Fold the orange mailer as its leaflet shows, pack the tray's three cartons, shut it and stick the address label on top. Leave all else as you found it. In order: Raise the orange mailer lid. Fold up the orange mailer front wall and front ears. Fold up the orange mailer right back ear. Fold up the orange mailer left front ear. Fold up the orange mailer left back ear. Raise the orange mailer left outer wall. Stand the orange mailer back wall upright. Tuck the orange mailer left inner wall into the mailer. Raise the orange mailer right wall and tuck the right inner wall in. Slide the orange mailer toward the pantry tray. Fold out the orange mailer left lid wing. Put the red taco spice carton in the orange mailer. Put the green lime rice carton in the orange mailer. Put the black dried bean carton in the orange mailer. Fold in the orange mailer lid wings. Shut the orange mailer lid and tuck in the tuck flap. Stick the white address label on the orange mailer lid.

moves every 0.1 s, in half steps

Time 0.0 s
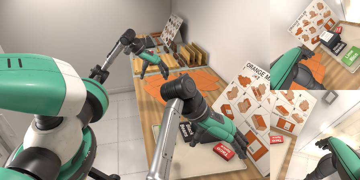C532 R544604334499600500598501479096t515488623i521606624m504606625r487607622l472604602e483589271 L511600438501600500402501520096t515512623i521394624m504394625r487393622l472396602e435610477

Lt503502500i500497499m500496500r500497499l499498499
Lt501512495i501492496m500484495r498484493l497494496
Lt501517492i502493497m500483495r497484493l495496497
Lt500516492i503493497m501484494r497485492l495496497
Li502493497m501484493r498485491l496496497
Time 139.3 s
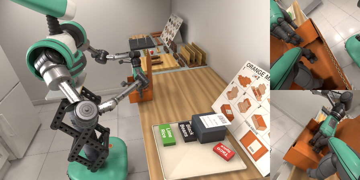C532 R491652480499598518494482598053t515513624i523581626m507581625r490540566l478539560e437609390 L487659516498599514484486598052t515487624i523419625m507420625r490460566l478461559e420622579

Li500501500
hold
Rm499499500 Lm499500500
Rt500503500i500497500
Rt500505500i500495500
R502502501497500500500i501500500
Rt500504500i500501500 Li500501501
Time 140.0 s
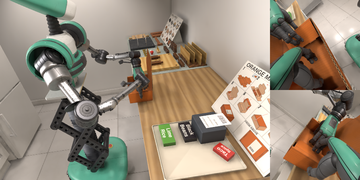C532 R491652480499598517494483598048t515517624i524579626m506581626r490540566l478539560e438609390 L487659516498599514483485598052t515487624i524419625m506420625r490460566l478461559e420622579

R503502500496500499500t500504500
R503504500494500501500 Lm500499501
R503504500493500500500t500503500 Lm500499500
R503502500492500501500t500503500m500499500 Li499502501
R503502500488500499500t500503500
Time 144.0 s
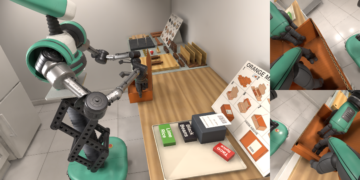C532 R490653477501597478495522597020t515539623i523574625m506574624r490541560l479540555e447605397 L487659515498599515484485598051t515487624i524421625m506421625r490460566l478461559e420622579

Rt502518493i500493499m500494499 Li499501501m500498500
Rt502517493i500493499m500494499r499500499
Rt502518493i499492499m500493499 Lm500496500
Rt502520492i499491499m500492498l500501499 Li500499501
Rt502521491m500491498r500500499
Rt503523490i499490498m500490497 Li500498501
Rt503524489i499489497m500489497r500501499
Rt503525488i499488497l501500499 Li500497501
Rt503526488m500488497r500501499 Li500496500m500500501
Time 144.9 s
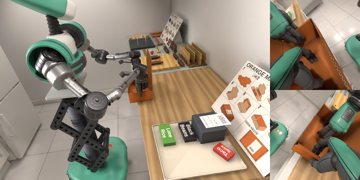C532 R490653477501598478495522597018t515540623i523572625m506574624r490542558l479541553e447605397 L487659516498599515483485598051t515487624i523422626m506418625r490460566l478461559e420622579

hold
Rt503528486i499487497m499487496r500500499
Li501495500
Rt504529485i499486497m499486496r500500499 Lm500501501
Rt504530484l500501499
Rt505531483i499485496m500485495 Li501494501
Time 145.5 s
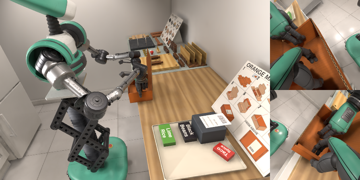C532 R490653477501598478495522597017t515541623i523572625m506573625r490542557l478541552e447605397 L487659516498599515483485597051t515487624i524422625m507418625r490460566l478461559e420622579

Rt505532482r500501499
R502500504
Li500493500m500502501
hold
Rt504531483i498486497m500487496r500500499 Li500492500m499502501
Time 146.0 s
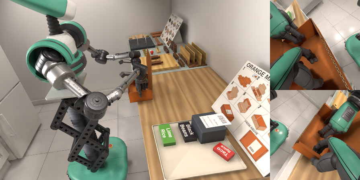C532 R490654477501597478495522597005t516547621i523567624m506567623r490543557l478542551e447605397 L487659516498599515483485597049t515487624i523423625m507421625r490460566l478461559e420622580

Li501490501
Rt504527485i499488497 Lm499499502
R500500507503498500500i499487496m499490496 Li501489501
R501502506506498499500 Li501488501m500498502
R499506504510500500500 Li501487501
R500512503513500502500
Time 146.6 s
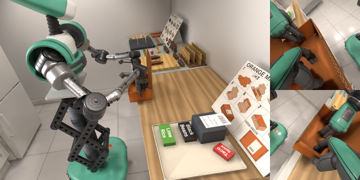C532 R490654477502598481494519598005t515547621i523566624m506566623r490543556l478542551e446605396 L487659516498599515483485597050t515487624i523422625m506421626r490460566l478461559e420622580

R500516503516500502500 Li502487500m500498501
R502518501516500502500 Lm500498501
R502522501515500503500 Lm500497501
R503524500512500504500t505528484m500489496 Li502488500
R501526498510500503500 Li502488500m500497501
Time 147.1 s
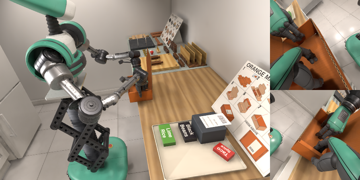C532 R490654477501600494494506600004t515547621i523565624m506566623r490544556l478542551e442606392 L487659516499599515483485597051t515487624i523419625m506420626r490460566l478461559e420622580

R501528498508500503500 Li502489500m500497500
hold
Li502491500
Li502492500
hold
Rt504526486i499490497m499491496 Li502493501
R501530498502502504500t502512495i499495499m500496499r500500499 Lm500499500
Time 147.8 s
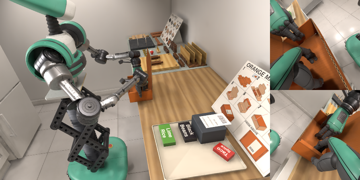C532 R490654477502600498493502600004t516547621i523565624m506565623r490544557l478542551e441607391 L487659516498599515483485597053t515487624i524418625m506419625r490460566l478461559e420622580

R502532497504502505500t500499500i500501500m501500500r500500501 Li502494501
R501534496t500499500m500501500r500500501
R502532494t500500499i500502500m500502500r500499500 Lm500501500
Rt500500499i500503500m500503500 Li502494500
R502532494t500500499i500503500m500503500r500500501 Li502495500
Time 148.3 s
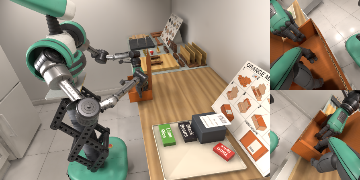C532 R490655477503600501493499600010t516542622i523567624m506567624r490544556l478542551e440607391 L487659516498599515483485597053t515487624i524417626m506419625r490460566l478461559e420622580

R502532491t500500499i500501500m500501500 Lm500501500
R502532491i500498500m500499500r500500502 Li502496501
R502532491497502508500i500497500m500497500 Li502497501
Rt500502500i500496500m500496500
Ri500496500
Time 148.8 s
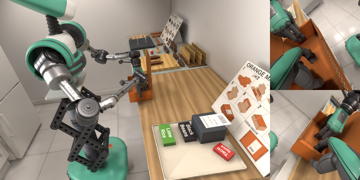C532 R490655477504600502493499600011t516541622i523566624m506567624r490544556l478542551e440608391 L487659516498599515483485597053t515487624i524418626m506419625r490460566l478461559e420622580

Rr500500503 Li501497501
Rt499493502i501503501m500502502r500498507l500498504 Lt500499500i501498500m500501500
R502528491t499492502i501502501m500498502r500496511l501497508 L498504503t500495500i500504500m500505500
R502524491i500503501 L499482504i500505500m500505500
R502520494m500495500r500499508 L503446502t500495500i500505500m500505500
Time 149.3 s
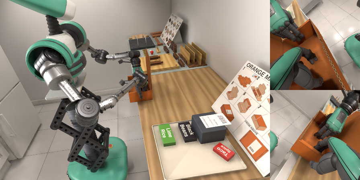C532 R490655477504600502494498600016t515534624i524566625m506565626r490540561l479539558e439607390 L486658517497599516483484597046t515483625i524421626m506423625r490460566l478461559e420622580

R501518496t501503500i500499500m500498499 L507412500t500496500i500505500m500504500
R501516498t501510497i500496499m500494497r500501502l500501499 L505398504500498500500t500499500i500502500m500501500
R500514497t502516495i499492498m499492496r500501499l501500497 L504398508496498499500t500494499i500504499m500504499r500500499l501500499
R500512497t502514495m499491496r500501498l501500497 L504420525488492496500t500499500i500503500m500501500r501500500l501500500
Rr500501497l501501497 L506448542478486493500t500495499i500504499m500503499r500500499
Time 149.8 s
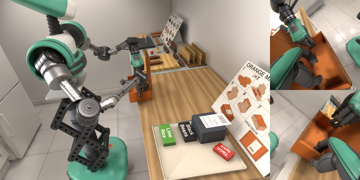C532 R491655477502600501494499600006t516543622i523563624m506563625r490541560l479539557e440607391 L487634519499599513481487597035t515478624i524427625m506428625r490460566l479461559e425617582

Rl501500498 L505476554472482492500t500501500i500501500m500499500r500499500
Rr499501498l500500498 L505492558471482489500r499500500
R504510501r499501498l500500498 L505500558473482490500e430516528
R510510503t501510496l500500498 L506502556473482490500
R521510508 L506502556471482489500
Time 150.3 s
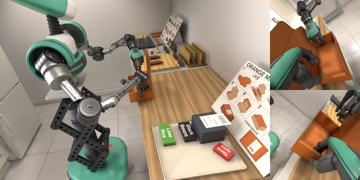C532 R491655477501600500494500600005t516542622i523562624m506562624r490542557l479540553e441608392 L488631532508599489466513593035t515478624i524428625m506427625r490460566l479461559e410619591

R529510511499500502500t500510496i500496499m500494498r500501499l500501498 L507502558471482489500
R539508518499498502500 L507504558471482489500
R548508523 L507504558471482489500
R548508523500498500500 L509504556471482489500
R540508520500498500500l500501499 L510506554472482487500
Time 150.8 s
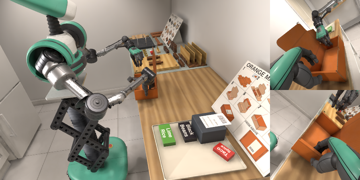C532 R500655481500600500492500600005t516542622i523563624m506562625r490543556l478541552e447608400 L490631544520593468456538581036t515478624i524428625m506427625r490460566l479461559e394623591

R529508514 L513510554473482485500
R525508511 L515512551475484484500
R515508506 L519514551474486481500
R508508503 L522518551475486479500
L520518547477486481500
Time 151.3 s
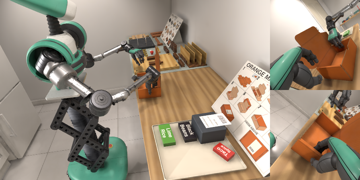C532 R505655484500600500491500600005t516542622i523563624m506562625r490543556l478542551e450608404 L495633559540577450453564561036t515478624i524428625m506427625r490460566l479461559e388629583

L518518543479488482500
L516514536481490486500
L513510527485492489500
L508506516492494494500
hold
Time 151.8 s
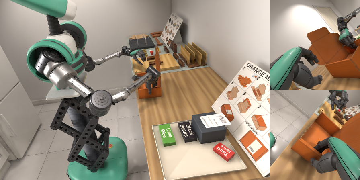C532 R505655484500600500491500600005t516542622i523563624m506562625r490543556l478542551e450608405 L499636567553563443457577546036t515478624i524428625m506427625r490460566l479461559e389633577

Rt498510496m500495498
L503500500500500500500
hold
hold
B501496500
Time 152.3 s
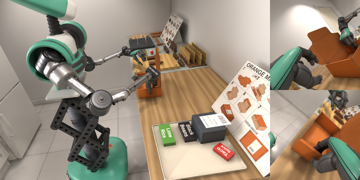C532 R506655484500600500492500600005t516542622i523563624m506562625r490543556l478542551e450608405 L499636567553563443457578546036t515478624i524428625m506427625r490460566l479461559e389633577

B503485500
B506471501
B508458501
R505508484502500501500 B511447501
B512439501
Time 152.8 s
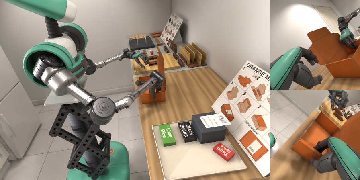C532 R511655467501600500491500600005t515543622i524563624m506562625r490543556l478542551e455608390 L504636549553563443457578546036t515478624i524428625m506427625r490460566l479461559e394633562

B513436501
R502508497499500502500 B513436502
B513440501
B511446501
R501508496 B509455501
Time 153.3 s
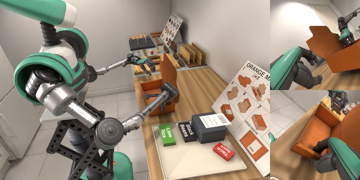C532 R519655439500600501490499600006t514543622i523563624m507564625r490543556l478542551e464608360 L512636521553563444456578546036t515478624i524428625m506427625r490460566l479461559e402633531

B506467501
B504481501
hold
R498508506t501510496m499492498
hold
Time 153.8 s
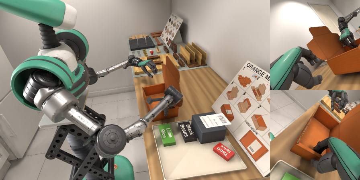C532 R522655431500600500490500599006t514541622i523561624m506562625r490544556l478542551e467608350 L514636513554563444456578545036t515478624i524428625m506427625r490460566l479461559e405633522

hold
Rt502512495m500495498
hold
Rt502513495r500500499
Rt502512496
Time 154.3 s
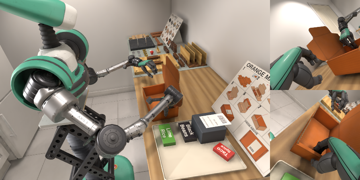C532 R522655431501600500490500599005t514542622i523561624m506562625r490544556l478542551e467608351 L515636513554563444456578545036t515478624i524428625m506427625r490460566l479461559e405633522

hold
hold
R501500498500500500500
hold
hold
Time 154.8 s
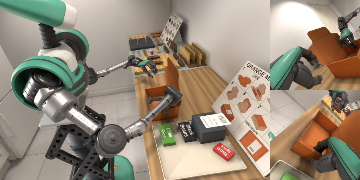C532 R522655431501600500489500599005t515543622i524563624m506563625r490544556l478542551e467608350 L515636513554563444456578545036t515478624i524428625m506427625r490460566l479461559e405633522

Ri499494499m500493498
hold
Rt501508497i499496499m500495498
Rt500502499i500499499m500499499 L498500503500498500500
R500500500t500499500i500501500m500501500 L497500508500494500500
R500498500t500499500i500502500m500502500 L501500513500490500500
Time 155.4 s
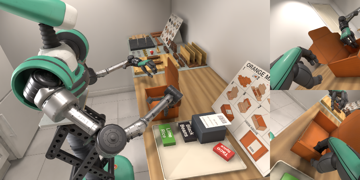C532 R522655431501600500490500599008t515541623i523564625m507564625r490544556l478542551e467608350 L514636514555563445455578544036t515478624i524428625m506427625r490460566l479461559e404633522

R500490500t500498500i500502500m500502500 L508502513500490500500
R500474503500498500500t500498500i500503500m500503500 L517502510500492500500
R500456507500494500500t500490501i500506500m500506500r500499502l500499501 L527502507
R498438513500492500500t500484502i500510501m500508500r500498504l501499503 L534502505500498500500
R494430525t500485502i500507501m500505500r500498507l501498506 L535502503
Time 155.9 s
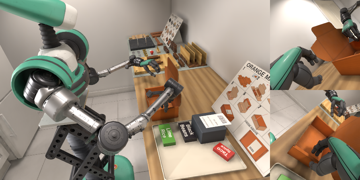C532 R522647432501600500487500599023t515532624i523570625m507570625r490542558l478541552e469605351 L519636516558563448453578542036t515478624i524428625m506427625r490460566l479461559e407633522

R485438554499502502500t500490501i500503500r500499504 L534502500
R476458579499510502500t500495500i500499500l500499503 L534500500
R469484596500516500500r500500502l500500502 L534502500
R471510593500518500500t500498500 L533502502
R478550571502514501500r500500502l501500502 L532502496
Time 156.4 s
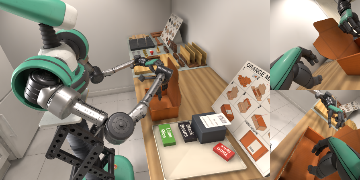C532 R516640453500600499496501600036t515522624i523573626m507572625r490541563l478539558e474605361 L529637517558563448453578542036t515478624i524428625m506427625r490460566l479461559e416632522

R486578542502510501500r500500502 L532500491
R494586515l501500502 L527502480
R498572503r500499501 L520502473
R500556500r500499501l500500501e490512500 L512502469
R500542500 L508502469
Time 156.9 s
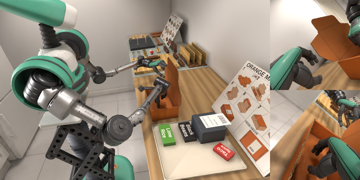C532 R515657457499600500499500600036t515521624i523573626m507572625r490541565l479539560e470611365 L535637512558563448453578542036t515478624i524428625m506427625r490460566l479461559e420631520

R500530500 L505502469
R498524499 L503502472
R500516500 L501502478
R500512500 L500500483
L501500488
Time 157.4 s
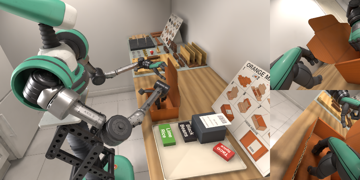C532 R515661457500600500500500600038t514519624i523572625m507572625r490540566l479539560e470612366 L535638506558563448453578541035t515478624i523429625m506427625r490460566l479461559e420633517

R500512497500500500500t501502500
hold
Rt501503500i501501500m499501500 Li501498500
L502500494503502500500i501498501
R498516499t501504500 L498500493503506500500
Rt502504500 L490500493502510501500
